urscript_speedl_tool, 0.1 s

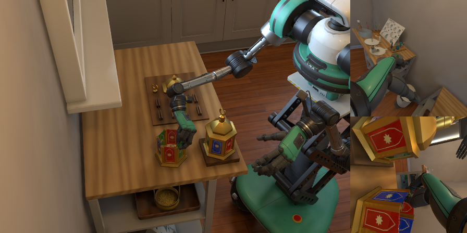R 17 1200 1070, -33 79 -51, 76 -9 -64, 1, tips 13 36 125, 24 50 126, 6 53 126, -10 43 55, -22 42 51. L 241 906 783, -79 58 19, 25 3 97, 96, tips 15 12 123, 21 -106 124, 4 -106 125, -13 -107 122, -28 -104 102. Base. Camera 1298, 0 70 72, 100 1 0

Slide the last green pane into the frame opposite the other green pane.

speedl(in_tool([0.000, 0.000, 0.000, 0.00, 0.00, 0.00]), a=5) # right
rq_move(246) # right
set_thumb([0.002, -0.018, 0.003]) # right
set_index([-0.003, 0.012, -0.001]) # right
set_middle([0.000, 0.000, 0.000]) # right
set_ring([0.000, 0.000, 0.000]) # right
set_little([0.000, 0.000, 0.000]) # right
speedl(in_tool([0.000, 0.000, 0.000, 0.00, 0.00, 0.00]), a=5) # left
rq_move(0) # left
set_thumb([0.000, 0.000, 0.000]) # left
set_index([0.000, 0.000, 0.000]) # left
set_middle([0.000, 0.000, 0.000]) # left
set_ring([0.000, 0.000, 0.000]) # left
set_little([0.000, 0.000, 0.000]) # left
set_base([0.000, 0.000, 0.00])
